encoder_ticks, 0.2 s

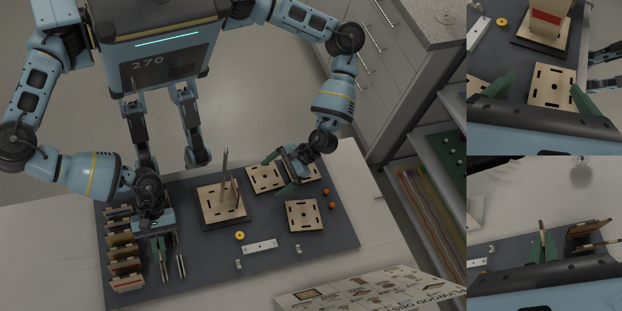R joints 107 35 -112 104 33 -66 -82, 596 -179 152, 68 -8 -73, -12 -99 0, 6. L joints 92 58 -107 92 -47 42 -91, 442 233 64, -3 -70 -71, -100 4 0, 110. Torso joints 447. Base. Camera 984 -207 1250, -47 25 -84, 38 92 7
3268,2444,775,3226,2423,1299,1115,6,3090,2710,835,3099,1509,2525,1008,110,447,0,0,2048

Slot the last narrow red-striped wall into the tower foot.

3312,2458,795,3265,2469,1264,1090,0,3090,2710,835,3098,1509,2526,1008,110,447,0,0,2048
